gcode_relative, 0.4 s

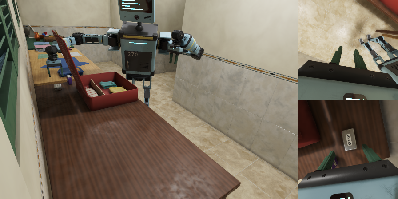R 405 -670 114, 29 17 -94, 49 -87 -1, 85. L 408 306 295, 5 -5 -100, -65 -76 0, 36. Base. Camera 1814 135 654, -89 0 -45, -3 100 6

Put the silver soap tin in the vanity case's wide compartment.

T1 G91 G1 X6.6 Y0.5 Z-6.1
